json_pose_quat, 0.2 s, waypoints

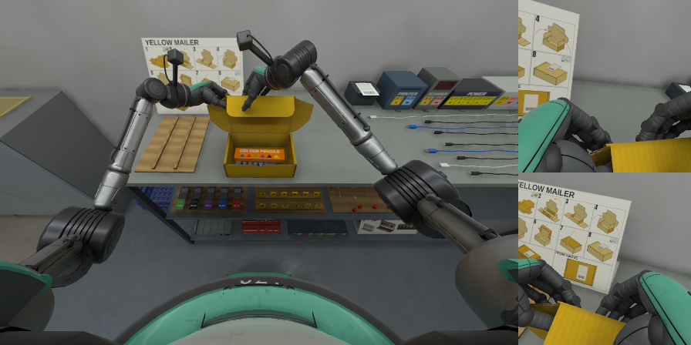R 591 39 1068, 8 51 -86, 100 -1 9, 36, tips 16 17 125, 21 68 126, 4 68 125, -12 68 121, -27 71 109. L 608 89 1044, 0 -82 -57, -100 0 -1, 8, tips 15 -35 124, 20 -58 126, 5 -59 125, -12 -59 122, -27 -56 110. Base. Head 0 50. Camera 102 0 1360, 59 0 -80, 0 -100 0
{"right": {"position": [0.591, 0.039, 1.068], "rotation": [0.156, -0.676, -0.686, -0.219], "gripper": 0.036, "thumb": [0.016, 0.017, 0.125], "index": [0.021, 0.068, 0.126], "middle": [0.004, 0.068, 0.125], "ring": [-0.012, 0.068, 0.121], "little": [-0.027, 0.071, 0.109]}, "left": {"position": [0.608, 0.089, 1.044], "rotation": [0.326, 0.625, -0.627, 0.330], "gripper": 0.008, "thumb": [0.015, -0.035, 0.124], "index": [0.020, -0.058, 0.126], "middle": [0.005, -0.059, 0.125], "ring": [-0.012, -0.059, 0.122], "little": [-0.027, -0.056, 0.110]}, "base": [0.000, 0.000, 0.000], "head": [-0.001, 0.874]}

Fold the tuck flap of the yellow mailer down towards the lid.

{"right": {"position": [0.594, 0.039, 1.060], "rotation": [0.147, -0.675, -0.689, -0.222], "gripper": 0.012, "thumb": [0.016, 0.037, 0.121], "index": [0.020, 0.056, 0.123], "middle": [0.004, 0.062, 0.124], "ring": [-0.012, 0.061, 0.121], "little": [-0.027, 0.063, 0.109]}, "left": {"position": [0.609, 0.110, 1.043], "rotation": [0.320, 0.636, -0.616, 0.336], "gripper": 0.016, "thumb": [0.015, -0.030, 0.125], "index": [0.021, -0.062, 0.126], "middle": [0.005, -0.061, 0.126], "ring": [-0.012, -0.062, 0.122], "little": [-0.027, -0.064, 0.109]}, "head": [0.001, 0.873]}
